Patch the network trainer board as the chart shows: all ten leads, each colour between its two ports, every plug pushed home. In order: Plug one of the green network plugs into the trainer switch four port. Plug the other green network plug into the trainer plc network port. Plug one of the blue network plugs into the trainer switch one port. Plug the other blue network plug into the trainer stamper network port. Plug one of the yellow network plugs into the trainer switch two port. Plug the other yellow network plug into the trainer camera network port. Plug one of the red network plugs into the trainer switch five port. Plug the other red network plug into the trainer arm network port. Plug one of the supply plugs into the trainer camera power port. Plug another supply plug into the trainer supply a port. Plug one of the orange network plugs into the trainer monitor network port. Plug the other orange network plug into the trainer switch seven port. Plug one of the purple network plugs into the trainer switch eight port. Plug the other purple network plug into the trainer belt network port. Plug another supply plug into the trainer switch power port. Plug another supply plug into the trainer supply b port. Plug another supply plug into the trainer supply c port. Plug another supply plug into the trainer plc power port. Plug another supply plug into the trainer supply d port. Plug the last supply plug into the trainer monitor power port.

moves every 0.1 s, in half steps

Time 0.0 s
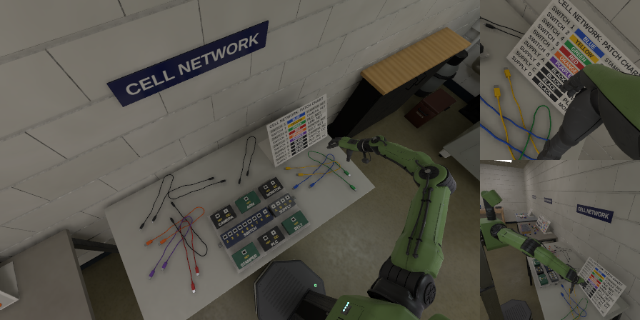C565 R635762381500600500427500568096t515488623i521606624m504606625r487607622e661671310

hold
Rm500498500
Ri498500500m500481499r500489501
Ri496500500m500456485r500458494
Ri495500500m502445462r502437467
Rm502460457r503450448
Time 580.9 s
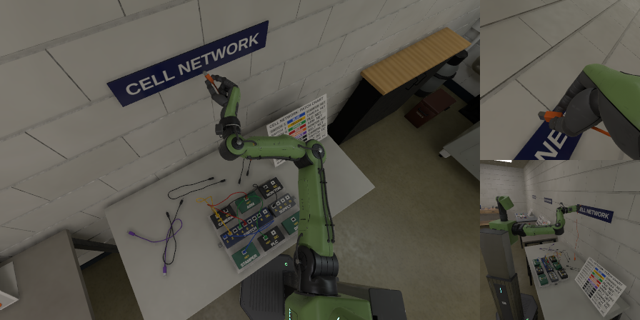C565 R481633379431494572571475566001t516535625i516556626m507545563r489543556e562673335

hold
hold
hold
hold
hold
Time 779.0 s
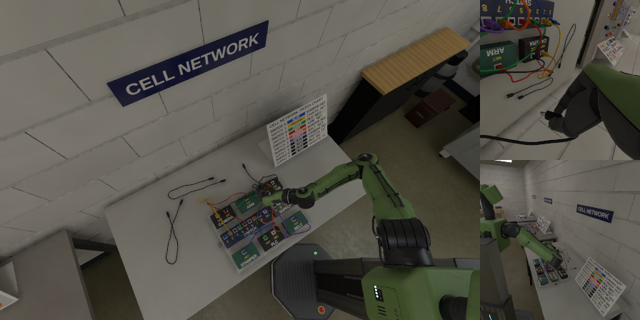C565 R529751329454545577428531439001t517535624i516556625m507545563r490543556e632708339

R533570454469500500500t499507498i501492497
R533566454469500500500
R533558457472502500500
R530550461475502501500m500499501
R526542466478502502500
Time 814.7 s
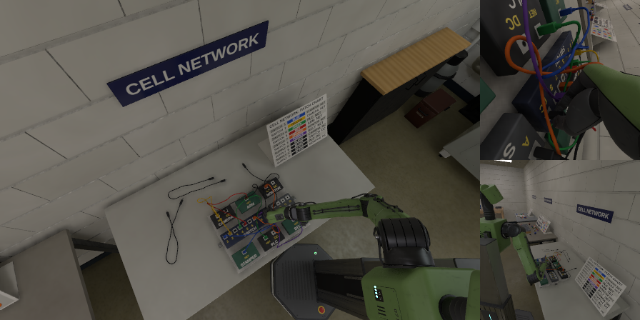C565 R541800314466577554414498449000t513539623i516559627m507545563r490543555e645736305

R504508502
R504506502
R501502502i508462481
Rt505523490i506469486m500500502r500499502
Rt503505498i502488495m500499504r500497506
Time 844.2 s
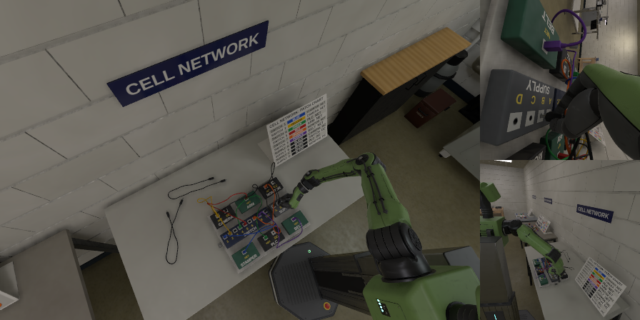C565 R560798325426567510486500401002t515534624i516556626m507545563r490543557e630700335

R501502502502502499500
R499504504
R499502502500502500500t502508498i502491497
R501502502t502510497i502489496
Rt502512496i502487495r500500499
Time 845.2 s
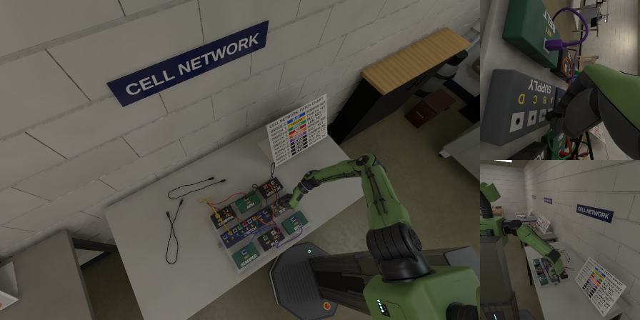C565 R560798326426566512484500401000t515536624i516556626m507544563r490543556e630701334

R502510506502506499500t505532485i507466481
R502512508502506499500t505532485m500501499r500500499
R502512508502506499500i507466481
R501512510502506499500
R502512512
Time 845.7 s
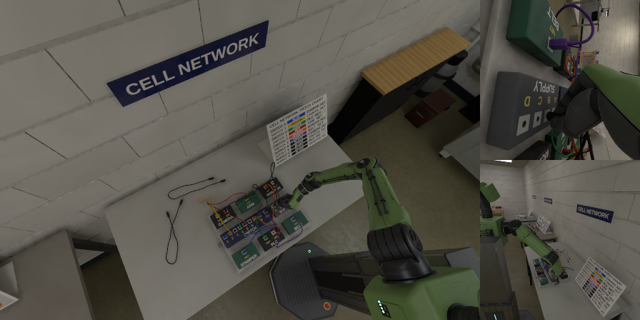C565 R560800326426566515480500402000t515536624i516557626m507545562r490543556e631703332

R501510510501504498500
R500510508501506498500
R500510508
hold
hold
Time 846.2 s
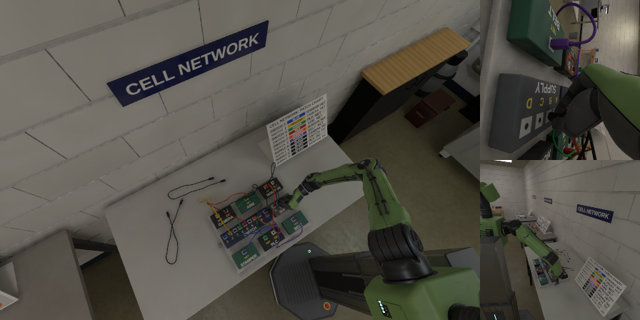C565 R560801326426566516478499402000t513537623i516557626m507545562r490543555e632704332

Rt506531485
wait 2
R500504506501500498500
R499500502501498498500
R498498501501496498500
R498498499
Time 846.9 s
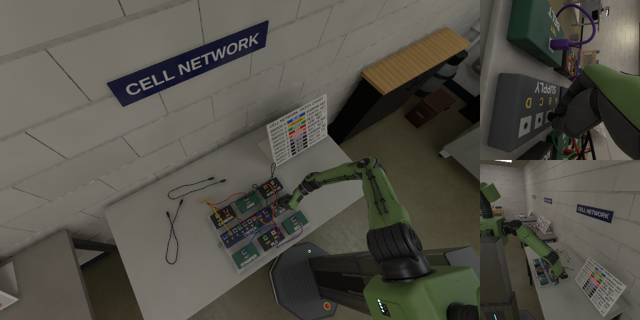C565 R560801326427566515480500402000t513536623i516557626m507545562r490543555e632704332

R500500500
R501502502502502499500
hold
R500500500500500500500t505528487i507468483
Rt502514495i503485494
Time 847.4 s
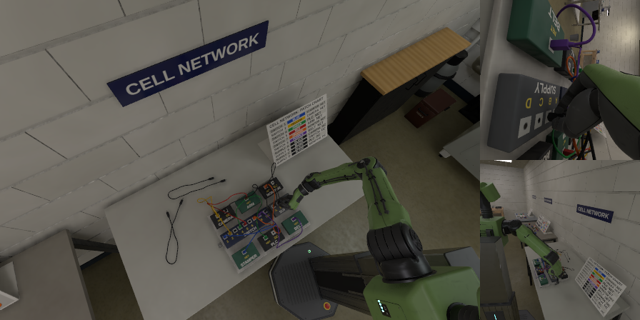C565 R560801326427566515480500402000t513536624i516556626m507545562r490543555e632704332

Rt500499500i500501500
Rt500498500i500502500
Rt500497500i499502500
Rt500497500i499503500
Rt501496500i499505499m500500502r500499503
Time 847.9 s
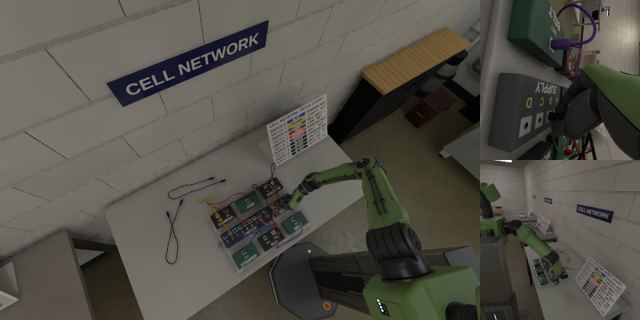C565 R560801326427566515480500402006t512532624i515561626m507545562r490543556e632704332

Rt502498500m500497505r500499505
Rt502499501i500502500m500498507r500499505
Rm500498506r500499506
Rm500499504r500499505
Rm499500502r500499504
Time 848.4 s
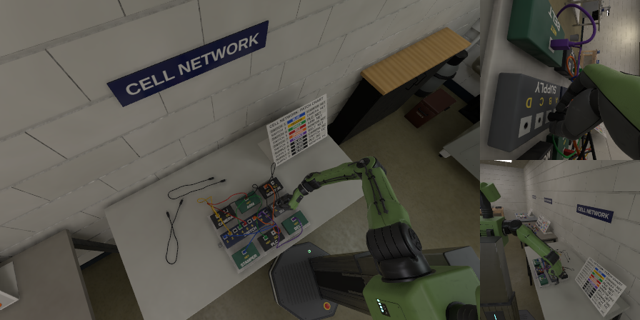C565 R560801326427566515480500402008t514530625i515564626m507542571r490541564e632703332

Rm499500502
Rm500500502
R506490500496496499500m500500502
R516478499491490497500m500501502
R516474499481494493500
R511476497470502490500m500501501
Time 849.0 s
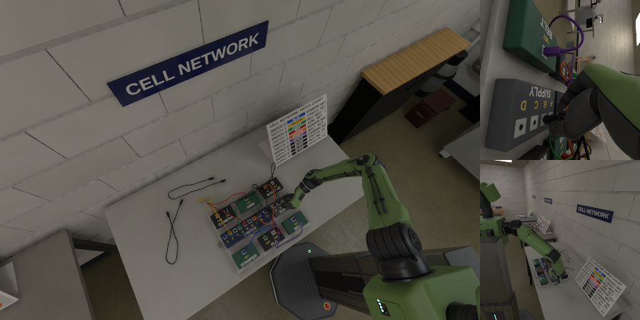C565 R563797325428569507484493402008t514530625i515564626m506543574r490540565e630700335

R508478498465506490500
R506478498467508487500t501499500
R503480497466510485500t501496500i500504500
R501480498466510485500
R501480498466508485500t500497500
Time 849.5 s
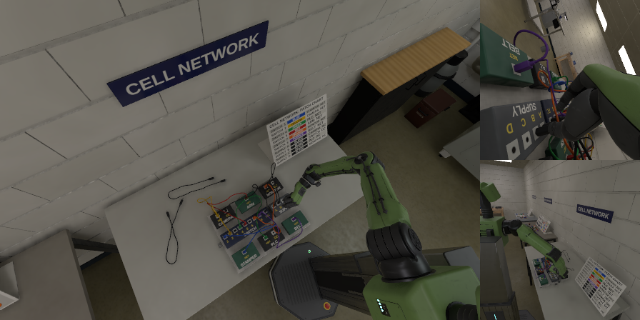C565 R565792324437577488474465410012t515527625i516566626m506543574r490540565e628700336

R501480498468508485500
R501480498468508485500
R501478498468508483500
R500474500468506483500
R497470503468504483500
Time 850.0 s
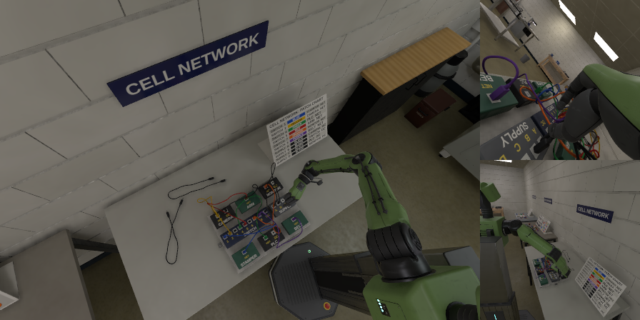C565 R565786323448579468461444427014t515526625i516567626m506543574r490540565e626700336

R491468505467504481500
R486462508467502481500
R473452514469498480500
R461442522471496480500
R446434529476496482500
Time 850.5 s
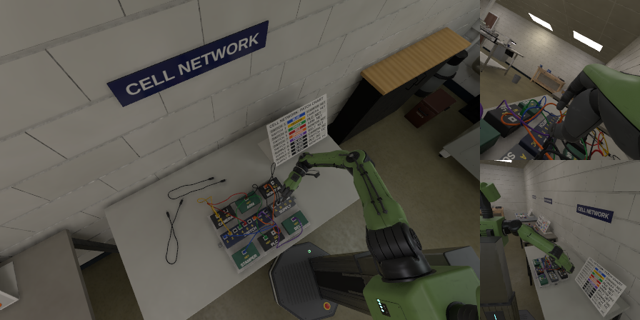C565 R560774326463574444449434445014t515526625i516567626m506543574r490540565e618699338

R435430532483494484500
R428428532491492490500
R426428533496492495500
R424428533501496496500
R424430533503500497500
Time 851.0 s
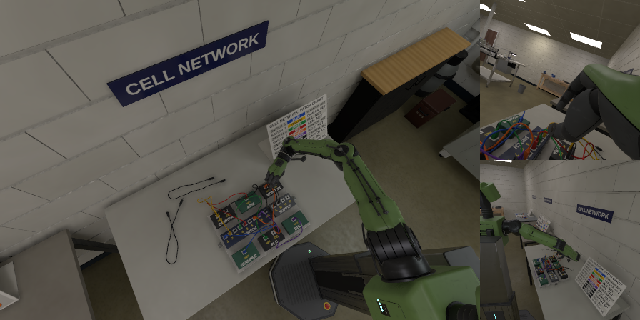C565 R541754335474573437446435447014t515526625i516567626m506543574r490540565e603691342

R423436534505508496500
R422444538509516495500
R427466541510524493500
R437494542508532493500
R448518541509536495500
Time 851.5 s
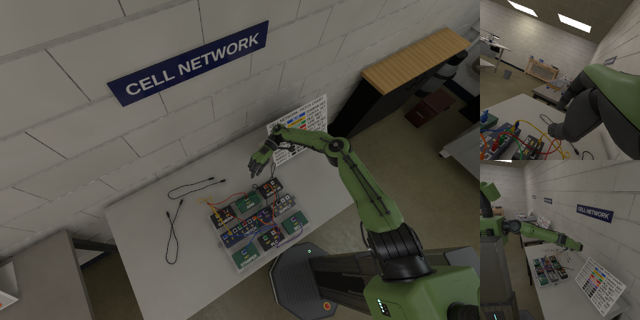C565 R521743345469579447434442453014t515526625i516567626m506543574r490540566e595685343

R454530541509536495500
R458534542509536495500
R460534541509538495500
R462534539509538495500
R463534536509538495500
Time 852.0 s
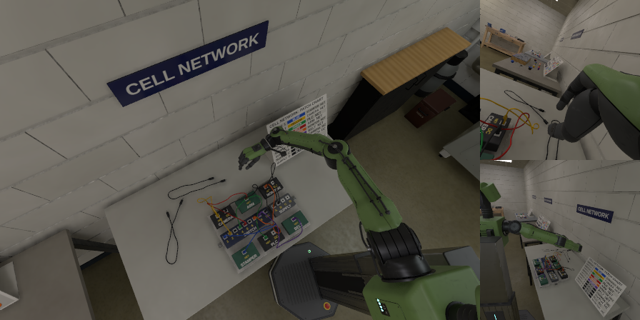C565 R509751357458584466418449474014t515526625i516567626m506543574r490540566e595689342

R465532536509538495500
R467532535510538497500
R469532535511538497500
R471528534511538497500
R474526533510538497500
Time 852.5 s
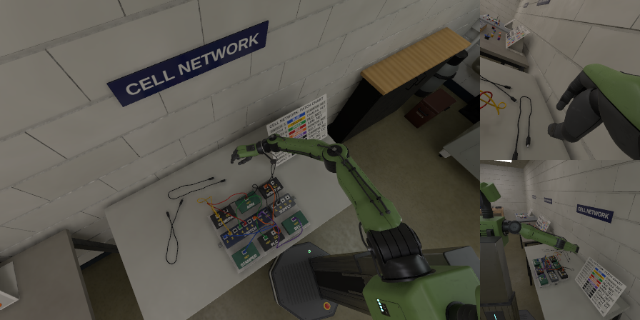C565 R500759368453588489412453500014t515526625i516567626m506543574r490540566e596693341

R476524532510538497500
R478520530510536497500
R481520527510536497500
R483518526509538495500
R485514526509538495500
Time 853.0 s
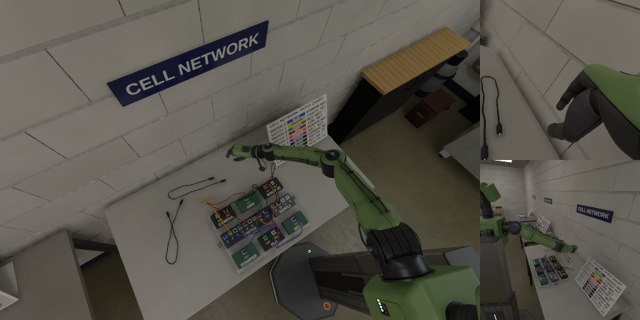C565 R495765377457589512415455527014t515526625i516567626m506543574r490540566e595699338

R487510525509536495500
R489506524506536494500
R491502526506538494500
R493500525506538492500
R496500520505536490500
